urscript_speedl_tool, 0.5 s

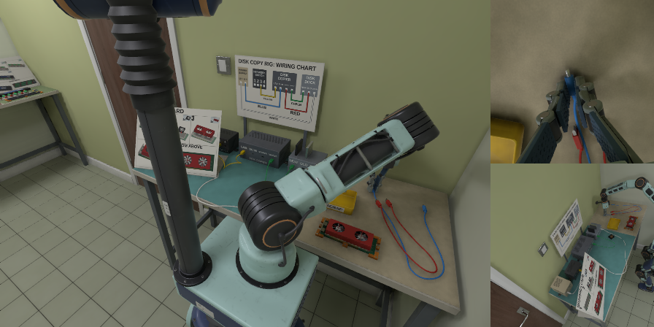R 511 655 786, 1 100 0, 100 -1 2, 10. Base. Camera 1527, -1 56 83, 100 2 0

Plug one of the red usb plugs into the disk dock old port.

speedl(in_tool([0.015, 0.035, -0.009, 0.00, 0.00, 0.21]), a=5)
rq_move(255)
set_base([0.000, 0.000, 0.000])
